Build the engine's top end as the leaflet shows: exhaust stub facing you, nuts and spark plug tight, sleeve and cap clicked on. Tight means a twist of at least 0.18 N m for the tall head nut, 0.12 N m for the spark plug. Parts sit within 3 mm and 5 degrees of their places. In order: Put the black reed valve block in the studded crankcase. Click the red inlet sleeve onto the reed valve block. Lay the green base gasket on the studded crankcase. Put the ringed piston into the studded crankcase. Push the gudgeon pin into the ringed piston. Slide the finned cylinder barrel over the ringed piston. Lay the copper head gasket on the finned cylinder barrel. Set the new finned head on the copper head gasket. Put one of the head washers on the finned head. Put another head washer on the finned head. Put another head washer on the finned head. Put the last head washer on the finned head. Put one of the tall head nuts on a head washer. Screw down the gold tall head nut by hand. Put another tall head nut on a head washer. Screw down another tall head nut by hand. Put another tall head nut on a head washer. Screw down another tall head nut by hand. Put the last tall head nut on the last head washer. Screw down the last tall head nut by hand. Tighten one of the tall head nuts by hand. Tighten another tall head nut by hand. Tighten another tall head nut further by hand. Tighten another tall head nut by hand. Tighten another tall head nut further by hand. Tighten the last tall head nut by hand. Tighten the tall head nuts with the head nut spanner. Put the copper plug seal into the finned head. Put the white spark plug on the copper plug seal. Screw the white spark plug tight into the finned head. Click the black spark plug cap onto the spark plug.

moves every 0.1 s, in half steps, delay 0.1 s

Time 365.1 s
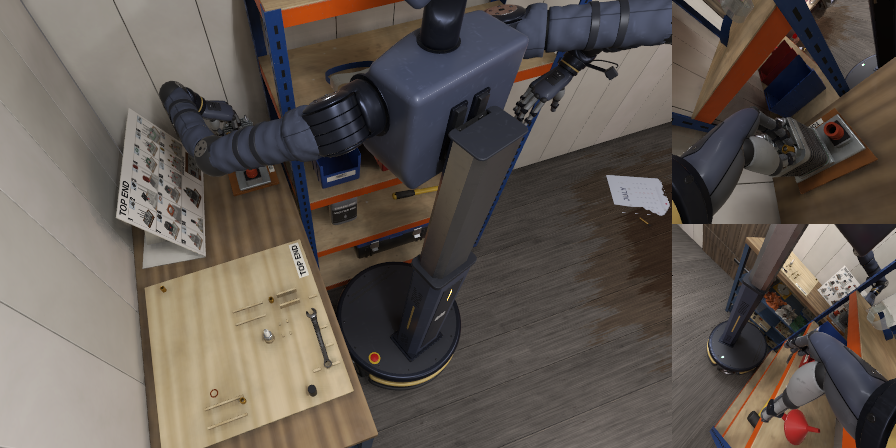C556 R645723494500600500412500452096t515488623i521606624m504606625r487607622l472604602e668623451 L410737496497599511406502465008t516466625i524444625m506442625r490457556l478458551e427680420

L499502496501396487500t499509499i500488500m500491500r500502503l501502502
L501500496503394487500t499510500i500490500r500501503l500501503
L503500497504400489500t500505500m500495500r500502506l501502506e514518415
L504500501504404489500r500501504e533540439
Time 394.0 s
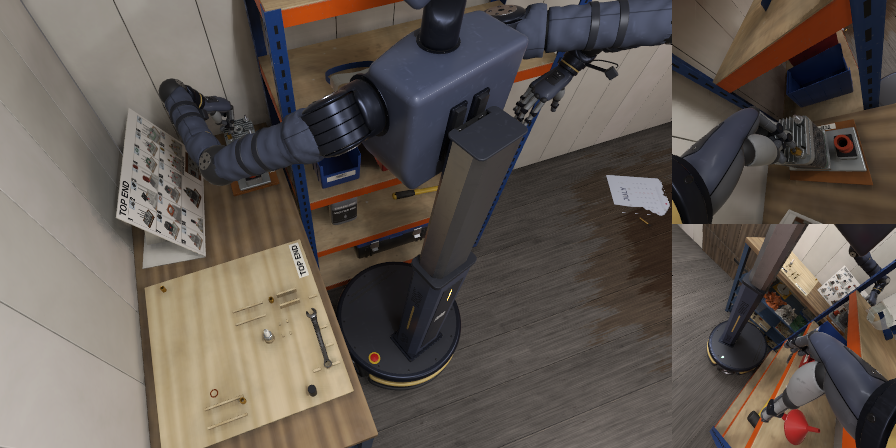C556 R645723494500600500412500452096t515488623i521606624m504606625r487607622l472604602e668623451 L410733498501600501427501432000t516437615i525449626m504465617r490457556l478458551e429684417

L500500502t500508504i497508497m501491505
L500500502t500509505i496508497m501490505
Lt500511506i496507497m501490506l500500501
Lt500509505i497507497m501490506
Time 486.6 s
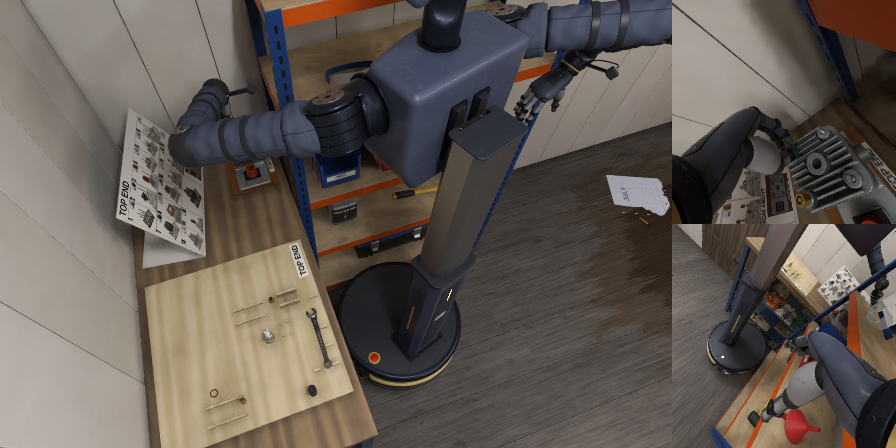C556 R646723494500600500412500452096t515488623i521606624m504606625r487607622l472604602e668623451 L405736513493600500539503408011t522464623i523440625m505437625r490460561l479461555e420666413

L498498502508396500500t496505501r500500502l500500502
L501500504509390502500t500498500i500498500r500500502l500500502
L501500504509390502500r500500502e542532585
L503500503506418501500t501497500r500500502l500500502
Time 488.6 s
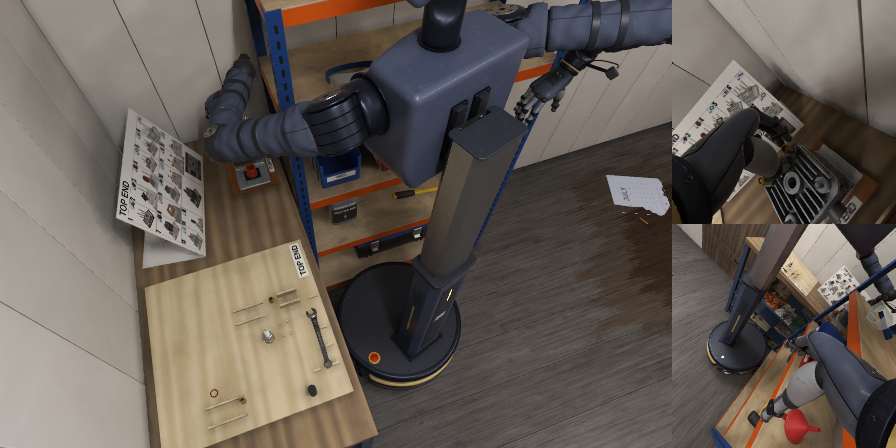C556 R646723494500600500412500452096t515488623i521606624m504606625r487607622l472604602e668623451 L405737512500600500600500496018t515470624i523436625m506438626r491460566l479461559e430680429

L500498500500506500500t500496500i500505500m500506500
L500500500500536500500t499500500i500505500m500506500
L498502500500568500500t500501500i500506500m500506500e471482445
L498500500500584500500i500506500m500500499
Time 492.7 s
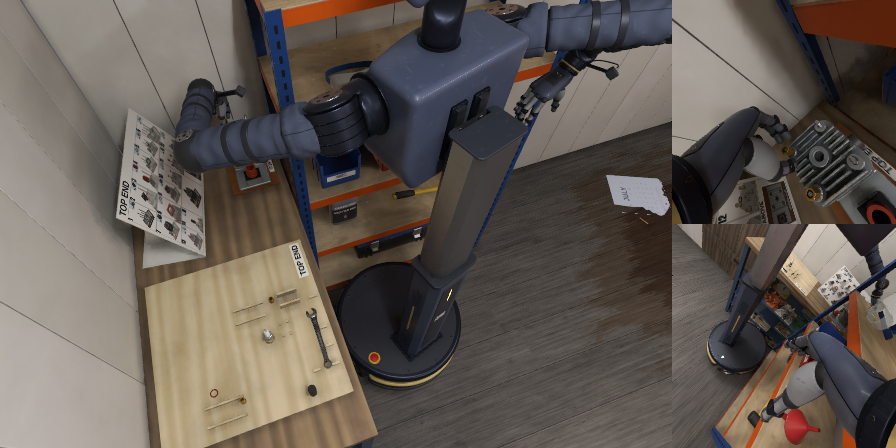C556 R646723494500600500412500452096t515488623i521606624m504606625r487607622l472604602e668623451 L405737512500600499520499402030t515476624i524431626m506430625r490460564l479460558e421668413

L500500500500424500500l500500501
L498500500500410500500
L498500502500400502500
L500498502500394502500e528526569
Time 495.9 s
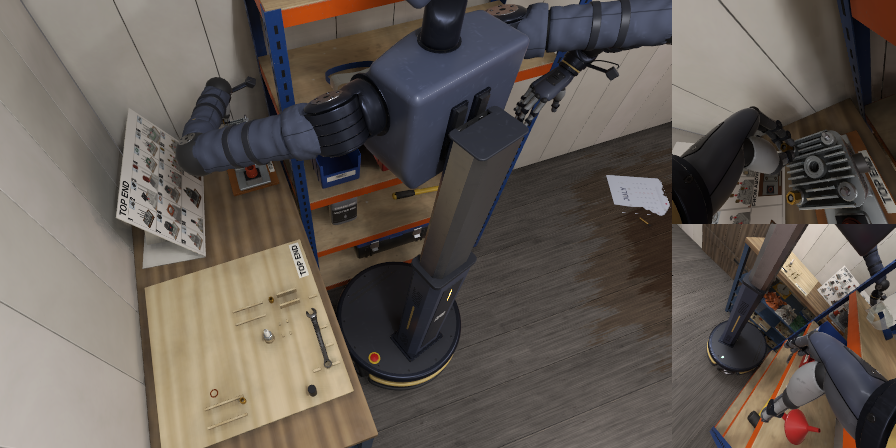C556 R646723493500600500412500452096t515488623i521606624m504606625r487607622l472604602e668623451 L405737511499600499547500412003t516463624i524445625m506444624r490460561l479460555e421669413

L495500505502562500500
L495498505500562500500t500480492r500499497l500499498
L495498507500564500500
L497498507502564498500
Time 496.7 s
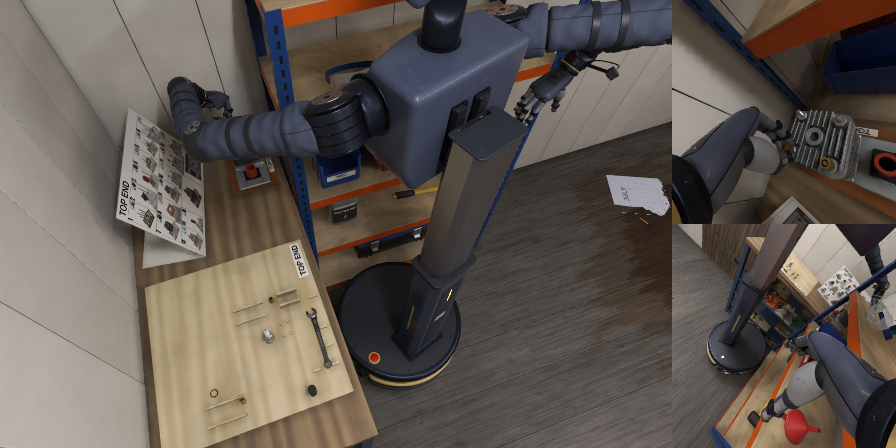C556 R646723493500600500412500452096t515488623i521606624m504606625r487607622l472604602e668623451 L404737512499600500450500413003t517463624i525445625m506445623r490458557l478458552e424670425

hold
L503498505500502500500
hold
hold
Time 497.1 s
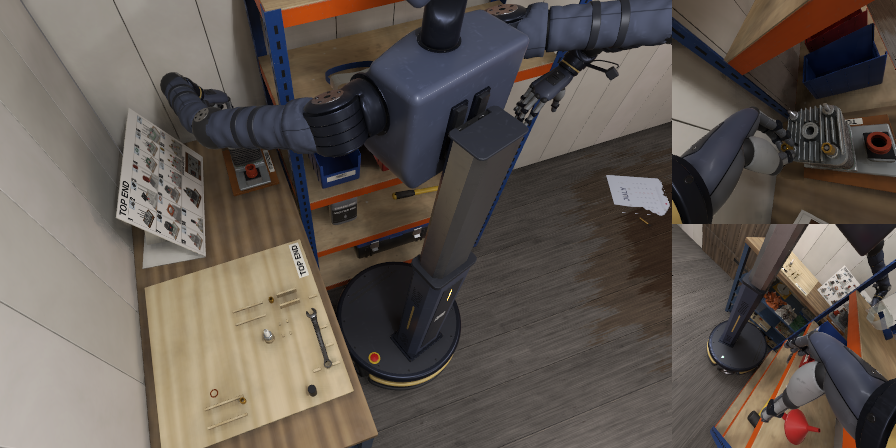C556 R646723493500600500412500452096t515488623i521606624m504606625r487607622l472604602e668623451 L405737512500600501433500426003t517463624i525445625m506445624r490457556l478458551e427670432

hold
hold
hold
hold
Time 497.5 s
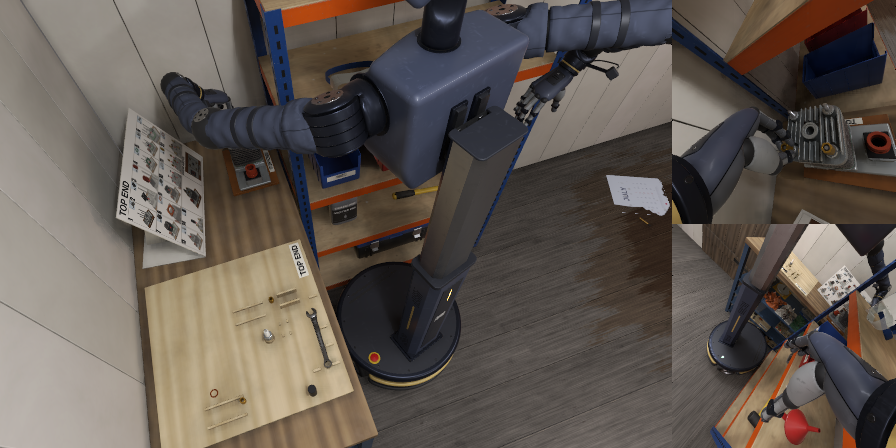C556 R646723493500600500412500452096t515488623i521606624m504606625r487607622l472604602e668623451 L405737512500600500433500426003t517463624i525445625m506445624r490457556l478458551e427670432

L500500502500500500500
hold
hold
hold
L500500500
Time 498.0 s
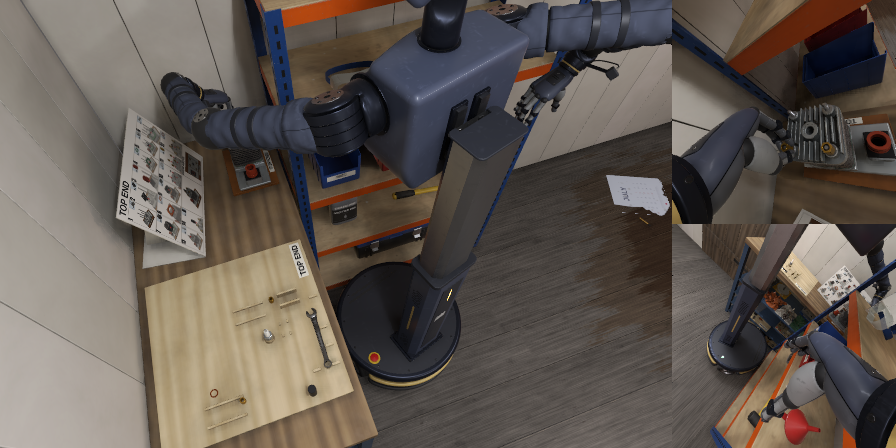C556 R646723493500600500412500452096t515488623i521606624m504606625r487607622l472604602e668623451 L404737512499600501433500426003t517463624i525445625m506445624r490457556l478458551e427670432

hold
hold
Lt497480492i496512495
L500500502t498486495i497509497m500504499
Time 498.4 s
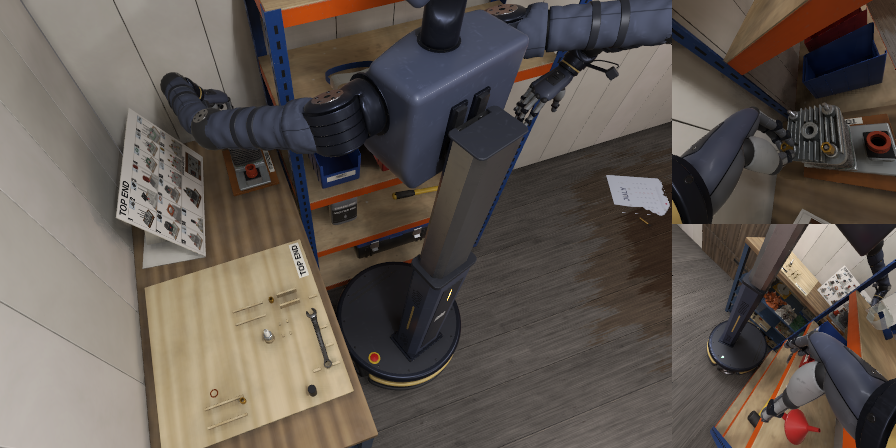C556 R646723493500600500412500452096t515488623i521606624m504606625r487607622l472604602e668623451 L404737512499600501433500426003t516462624i525445625m506444624r490457556l478458551e427670432

L501500506500498500500t499496499i499503499m500501500
L502500508t501501500i501499500m500499500
L502498508500498498500t501502500i501498500m500497500
L500500508500490498500t500502500i500496500m500496500
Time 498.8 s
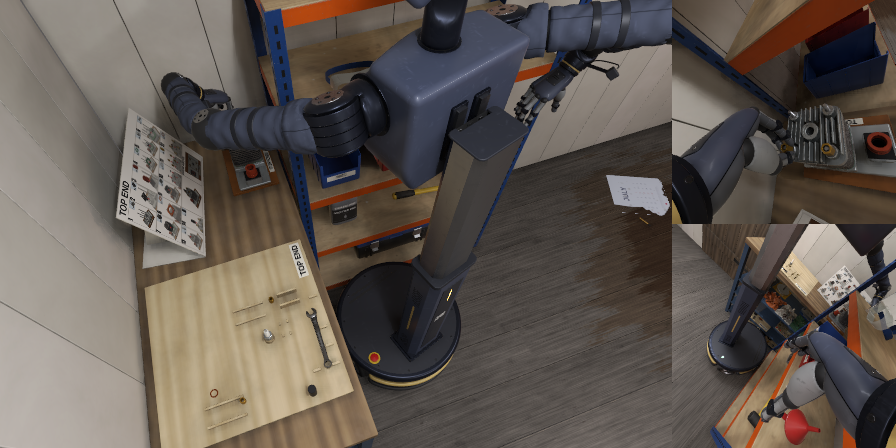C556 R646723493500600500412500452096t515488623i521606624m504606625r487607622l472604602e668623451 L405737512499600501434500425006t516465624i525444625m506444624r490457556l478458551e427670432

L499500504500458500500t500503499i500495499m500495500r500500501
L500500500500428500500t499508499i499489500m500491501r500502503l500500503
L501498496502424500500t499509499m500492501r500502506l501502505
L501498496502430500500t499506500r500501504l500501503e479482445
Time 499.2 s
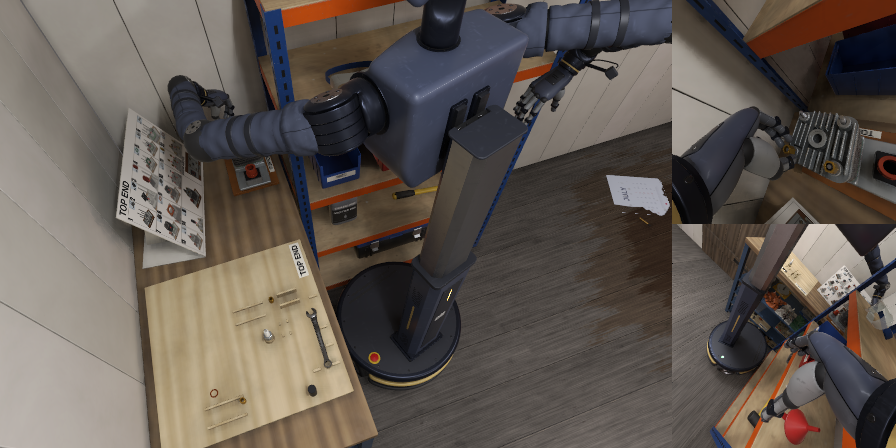C556 R646723494500600500412500452096t515488623i521606624m504606625r487607622l472604602e668623451 L405737513500600500465500406022t516472624i524435625m506435625r490459558l478459553e424671423

L502500498502434500500t499502500m500498500l501502504
L502502502502436500500t500499501r500500502e491490471
L503502503500438500500m500499500l501501503e503516479
L500500502500438500500r500500502e511536487
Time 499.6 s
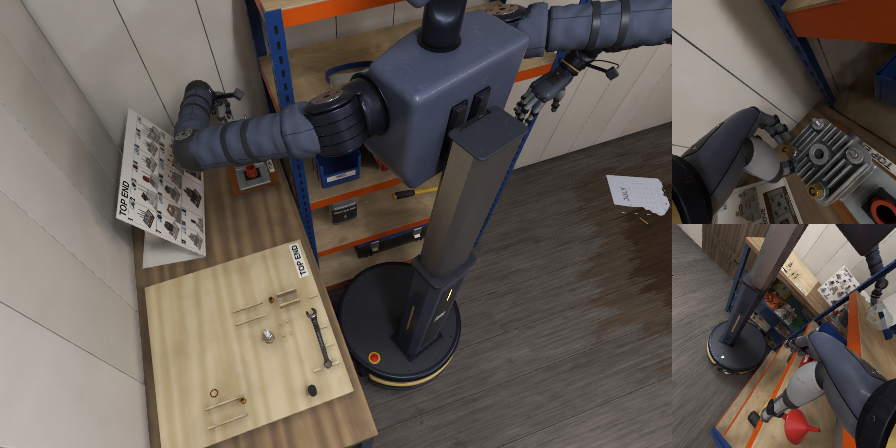C556 R646723493500600500412500452096t515488623i521606624m504606625r487607622l472604602e668623451 L405737512499600501512501401029t515476624i524431625m506432625r490459563l479461558e421667413

L500500500500430500500r500500502e523556495
L498500498502416500500r500500502l500500501e528560508
L498500498502404500500r500500502
L498500500500400500500
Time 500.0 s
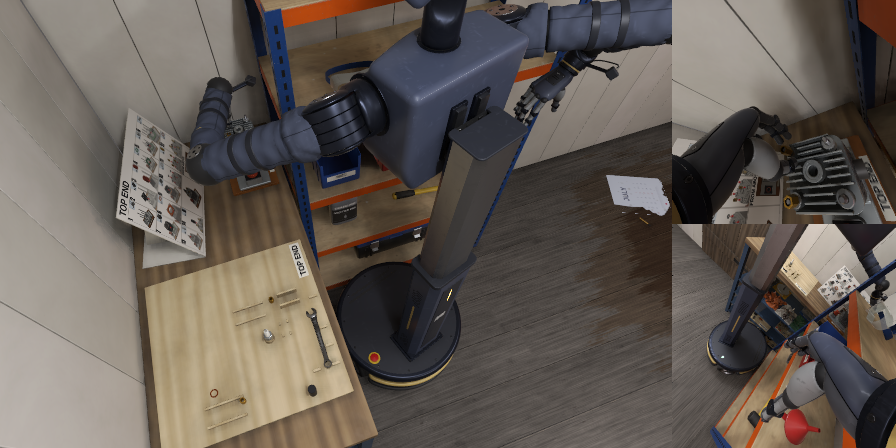C556 R646723493500600500412500452096t515488623i521606624m504606625r487607622l472604602e668623451 L405737512500600501564501423029t515475625i524431625m506431625r490459565l479461559e425678412

L500500502498398500500
L500502502498398500500
L500500500498414500500
L502500500498452500500
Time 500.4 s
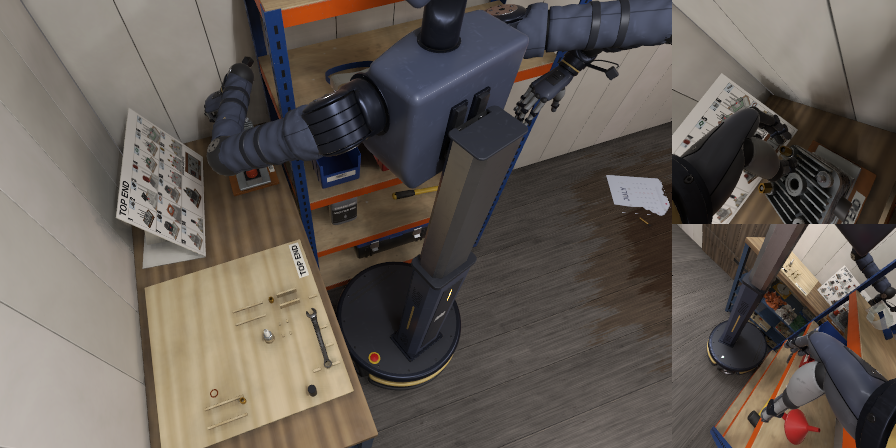C556 R646723494500600500412500452096t515488623i521606624m504606625r487607622l472604602e668623451 L405737513499600502599501486029t515475625i524431625m506431625r490459566l479461560e432685425

hold
hold
hold
hold
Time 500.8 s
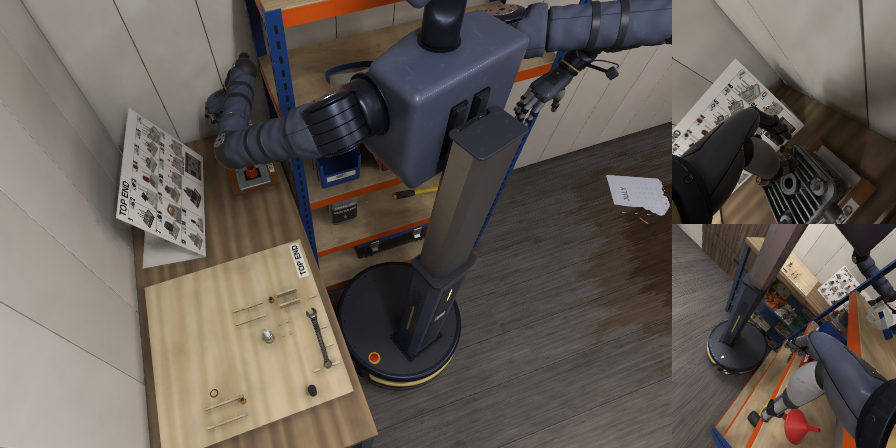C556 R646723493500600500412500452096t515488623i521606624m504606625r487607622l472604602e668623451 L405737513499600501600501499029t515475625i524431625m506431625r490459566l479461560e435686431

hold
L500500500
hold
hold
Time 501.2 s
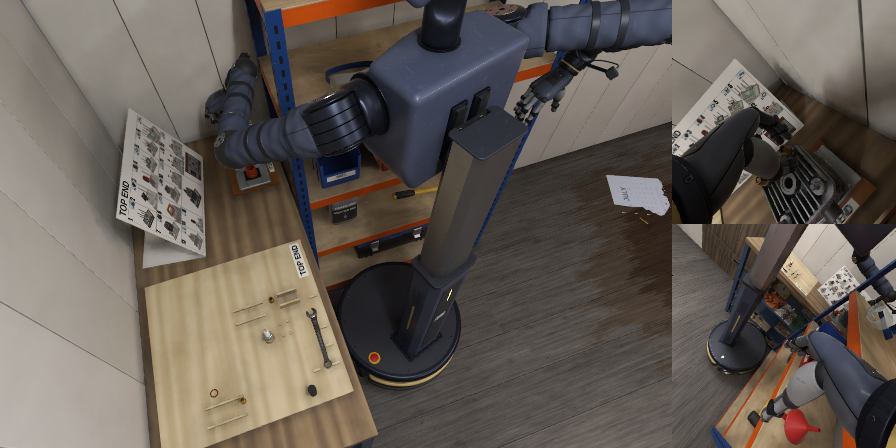C556 R646723494500600500412500452096t515488623i521606624m504606625r487607622l472604602e668623451 L405737513499600501600501499029t515475625i524431625m506431625r490459566l479461560e435686431

hold
hold
L499502496t500495500i500505500m500504500
L496502493498500498500t500494500m500505500
L496500493t500494500i500506500e495492497
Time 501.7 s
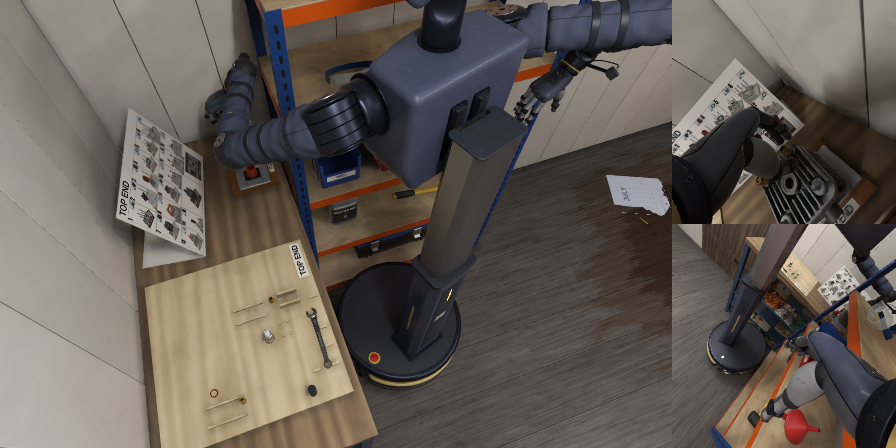C556 R646723493500600500412500452096t515488623i521606624m504606625r487607622l472604602e668623451 L405737512499600501600501499027t515474625i524433626m506432625r490459566l479461560e435686430

Lt500495500i500506500m500505500e495492497
Lt500495500i500506500m500505500
L500502500500506500500t500494500i500506500m500505500
L498500500500534500500t500500499i500506500m500505500
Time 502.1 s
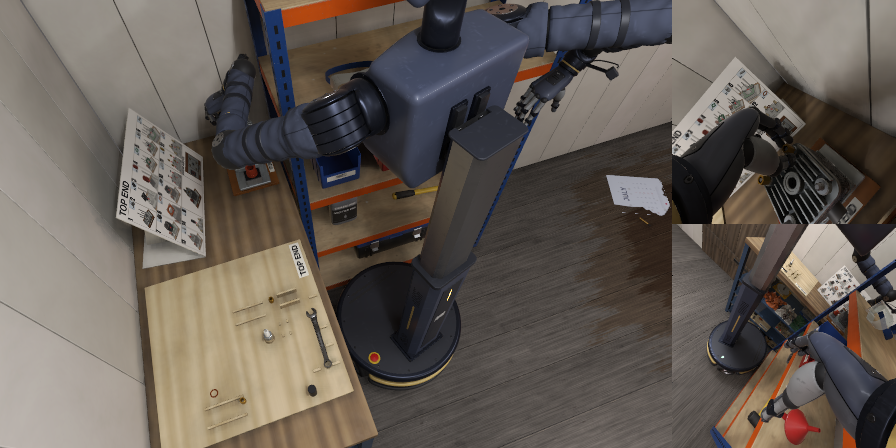C556 R646723493500600500412500452096t515488623i521606624m504606625r487607622l472604602e668623451 L404737511500600500600500499013t515468625i524440626m506439625r490459566l479461560e434685430

L498502500500564500500i500506500m500505500
L496502501500578500500i499501499m500505500
L496500499500580498500m500505500
L498500500502582498500i499502500m501500500e469472448
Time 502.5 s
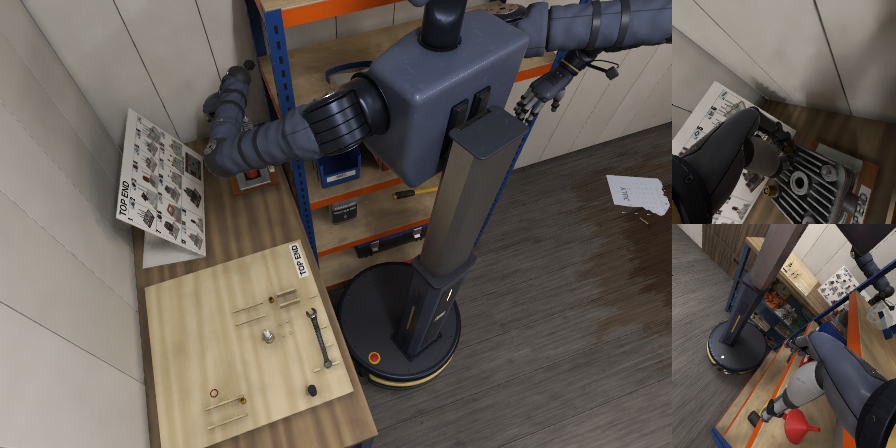C556 R646723494500600500412500452096t515488623i521606624m504606625r487607622l472604602e668623451 L404737512499600500592500461008t515469624i524446626m506445625r490459566l479461560e430684421

L500500502502582500500t500486496i499509498m500504497r500500499l500500499
L500498502502582500500t502474491i497516495m499509494r500500497l501500497
L498498502502576500500t504467485i495520491m499513492
L498496502502548500500t505469486r500500497l501499497
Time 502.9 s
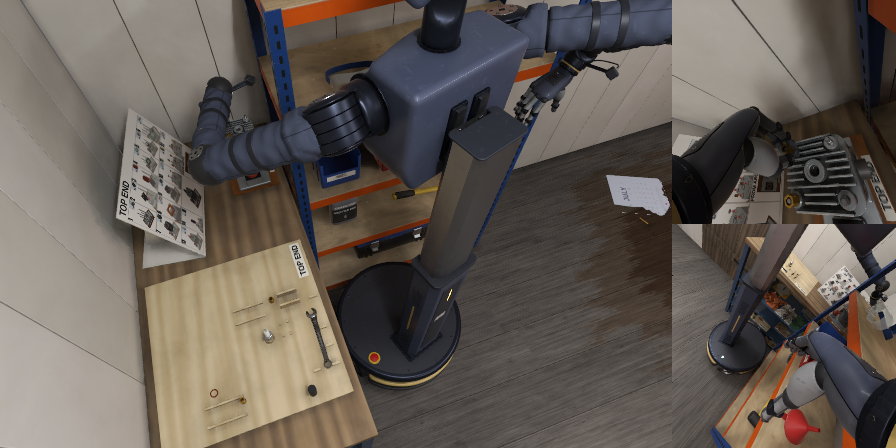C556 R646723493500600500412500452096t515488623i521606624m504606625r487607622l472604602e668623451 L404737512500600499559500419005t515467624i524445626m506448624r490459565l479461559e425678412

L499496504502518500500t505472487m499507497r500500497l501500497
Lt506477490i493517493m498506498
L501496504t507475489m498506497r500500497l500500498
Lt509475488i492517492m499507495l500500498
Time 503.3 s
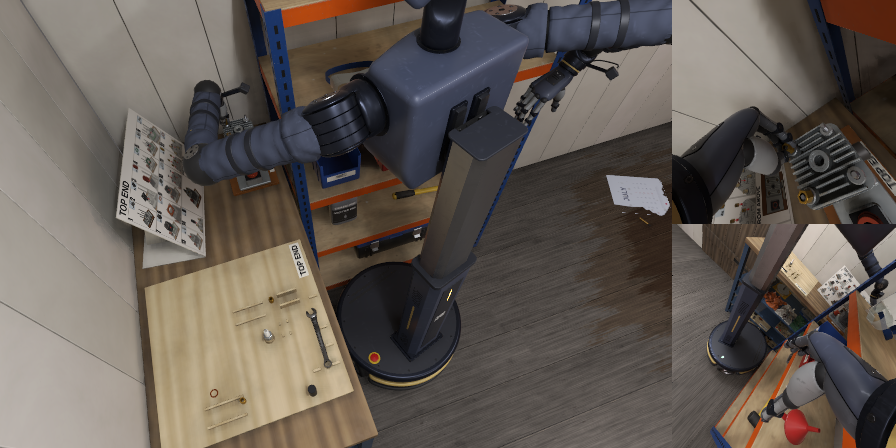C556 R646723493500600500412500452096t515488623i521606624m504606625r487607622l472604602e668623451 L404737512500600500534500406000t511458622i527449625m506454622r490460561l480461555e424676411

Lt507475487i492513493m500510494r500499497
Lt507480490m501510495l500499498
Li492516492r499499498
hold
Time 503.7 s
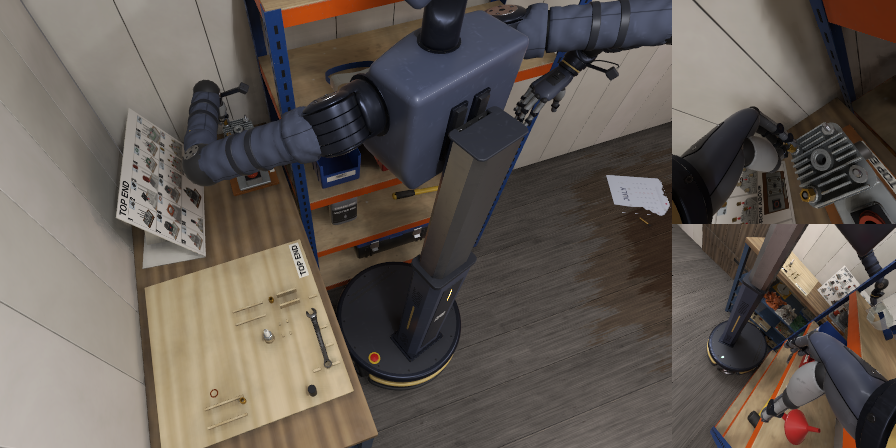C556 R646723493500600500412500452096t515488623i521606624m504606625r487607622l472604602e668623451 L403737511500600500534500406000t513452620i529449626m506454623r491459558l479461552e424676411

Lt505479488i490517492m499511493r499499499l500499499
L508502508t505478488
Li489521491r500499499l500499500
L510502508500504500500i489522491
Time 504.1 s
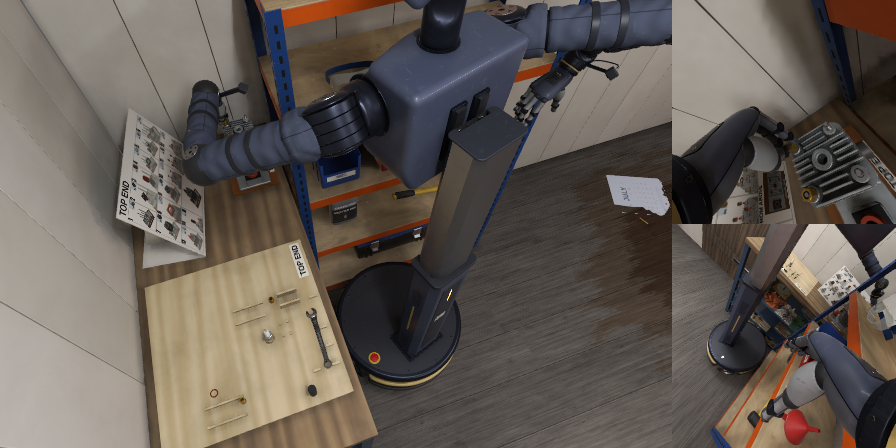C556 R645723493500600500412500452096t515488623i521606624m504606625r487607622l472604602e668623451 L403737511500600500534500406000t514453621i529446626m505454623r490458556l479459551e424676410

L510504508498526500500l500499500
L514504509498554498500i492524489m499511493
L515504505498568498500
L510500498498568500500t503484491
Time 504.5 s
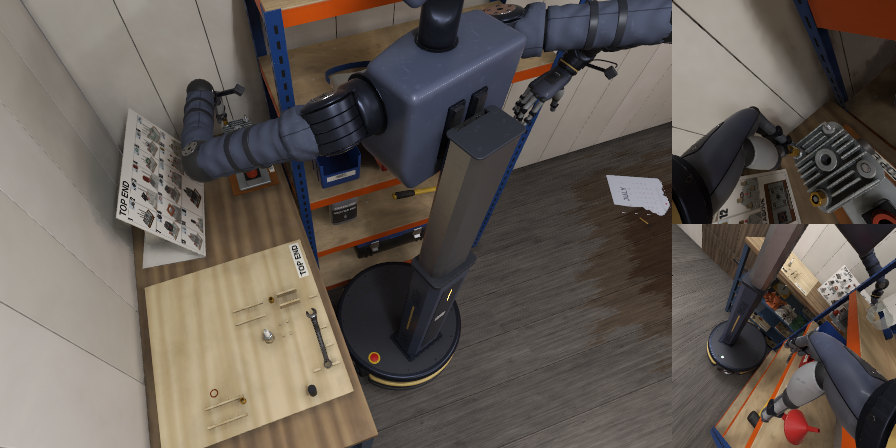C556 R645723494500600500412500452096t515488623i521606624m504606625r487607622l472604602e668623451 L403737514500600500515500401000t516447619i524451625m505456622r490457556l478458551e424675413

L507500494500544500500m499509495
L500502492500518500500i494517492
R498498499
hold
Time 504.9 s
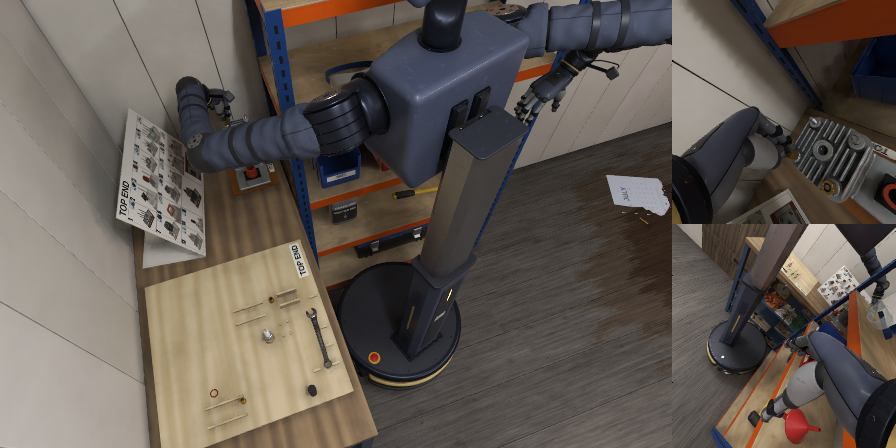C556 R646723494500600500412500452096t515488623i521606624m504606625r487607622l472604602e668623451 L404737514500600501482501402000t516446619i524452625m505458621r490457556l478458551e425675418

L496504493500502500500t503484491m499507496
L499504494498526500500
L501504494498552500500
L503506493498566500500
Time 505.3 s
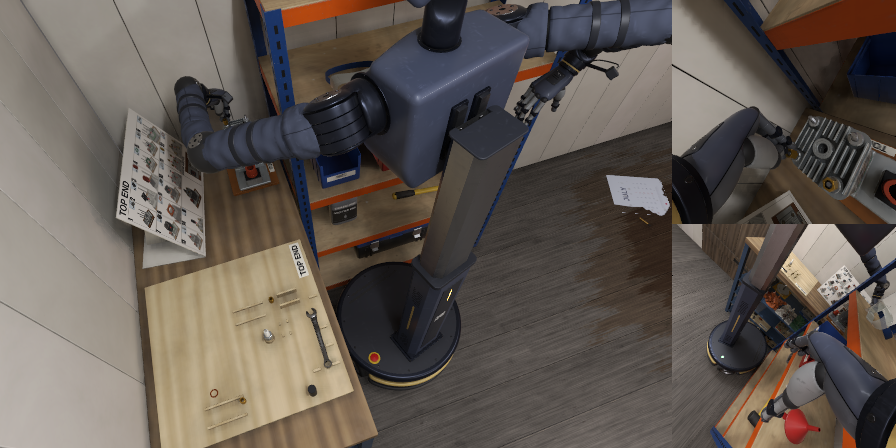C556 R646723494500600500412500452096t515488623i521606624m504606625r487607622l472604602e668623451 L404736514500600500474500403000t516446619i524452625m505459620r490457556l478458551e425675420

L502506491498568500500
L502504491500546498500
hold
L496504491498504500500
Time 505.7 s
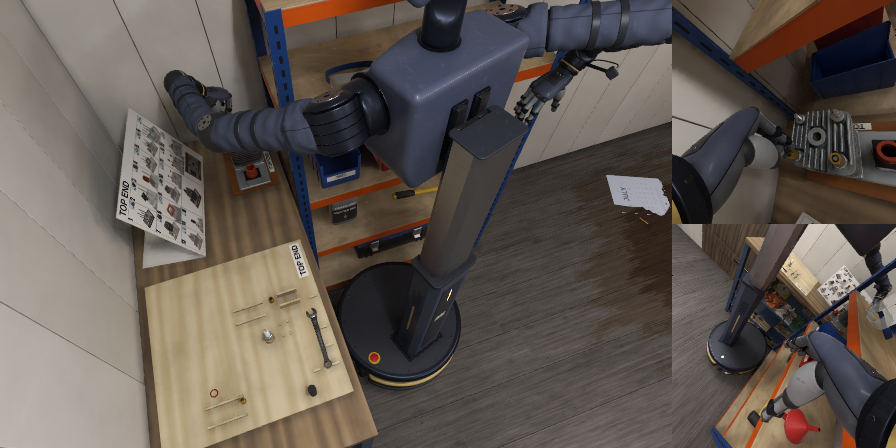C556 R646723494500600500412500452096t515488623i521606624m504606625r487607622l472604602e668623451 L406737515500600501436501423000t516446619i524452625m505459620r490457556l478458551e429674433

L496504491
hold
hold
hold
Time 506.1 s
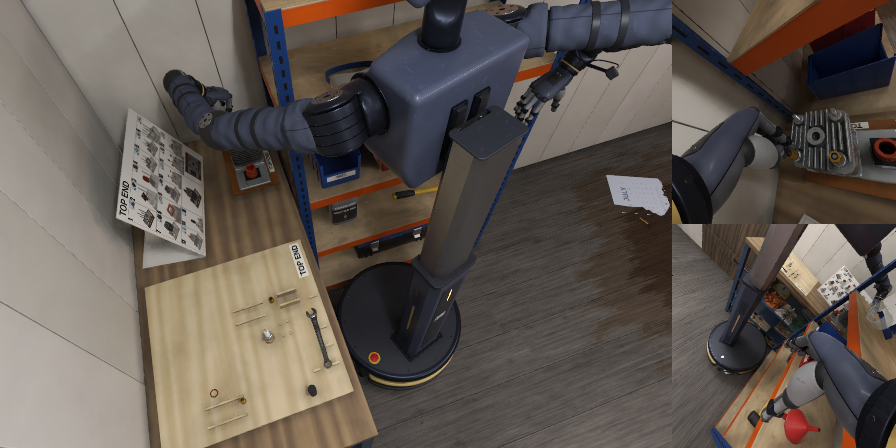C556 R646723494500600500412500452096t515488623i521606624m504606625r487607622l472604602e668623451 L406737514500600500435500424000t516446619i524452625m505459620r490457556l478458551e429673434

hold
L496490493
L496478493
L496480493
hold
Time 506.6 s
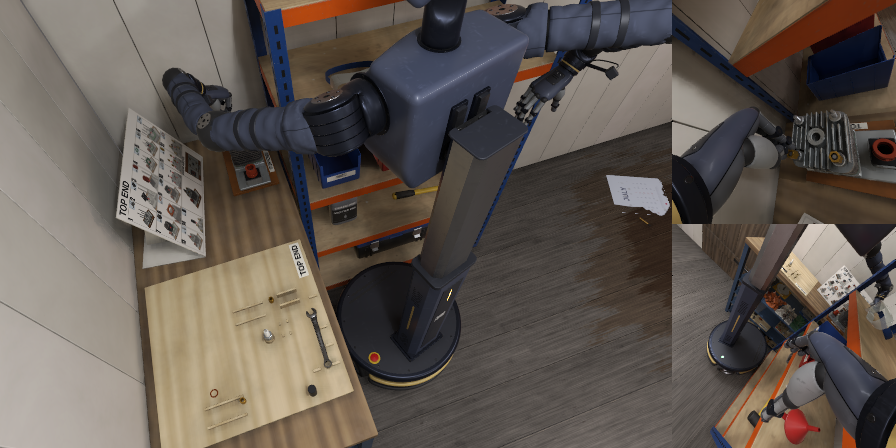C556 R646723494500600500412500452096t515488623i521606624m504606625r487607622l472604602e668623451 L406734514500600500435500424000t516447619i524452625m505459620r490457556l478458551e428673433

R500500498 Lt503486492i494515493m499505498
R498500500 L500502502t503489494i496510495m500501499
Lt502492496i496507496m500500499r500500501l500501501
L500500500t501493497m500499500
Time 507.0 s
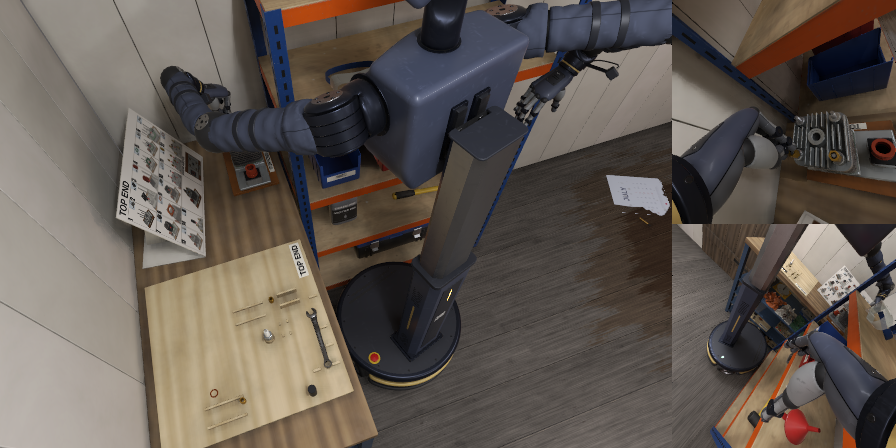C556 R646723493500600500412500452096t515488623i521606624m504606625r487607622l472604602e668623451 L405733513500600500435500424000t516447619i524453625m505460620r490457556l478458551e428672432

Lt504483490i496513493m499504498
Lt504483490l501500500
L497500497t504485491i496512494m500503498
L496500491t501498498i498503498m500495502r500500502l501500501
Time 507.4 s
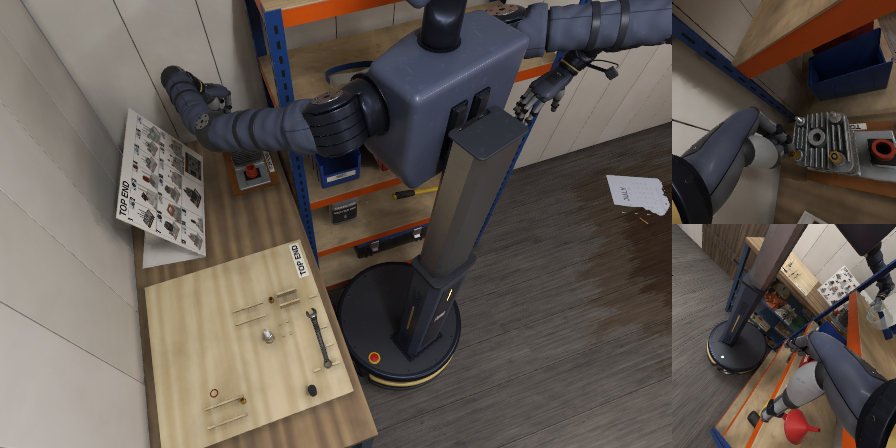C556 R646723494500600500412500452096t515488623i521606624m504606625r487607622l472604602e668623451 L406733513500600500435500424000t516446619i524454624m505459619r490457557l478459552e428672432

L495502487t500518504i500487501m501480505r500501504l501502506
Lt500529506i500476503m501475506r500502507l500501504
L497502497500488500500t499530507i500481502m501474507r500502506
L498500500500454500500i501483502r500501504l500500502
